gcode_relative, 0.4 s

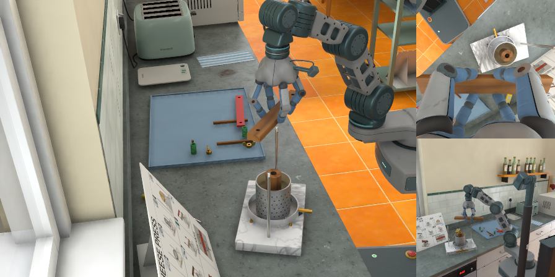R 535 257 1211, 1 0 -100, 97 24 1, 50, tips 0 -35 156, 34 0 156, 0 34 156, -34 0 156. Base. Camera 664 1515 1927, 4 -85 -53, -100 -1 -6

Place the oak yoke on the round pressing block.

G91 G1 X11.1 Y68.9 Z-22.1 A-0.2 B0.0 C17.3 S35.2
M100 (thumb) 0.0 -1.1 0.1
M100 (index) 0.0 0.0 1.0
M100 (ring) 0.0 0.0 1.0
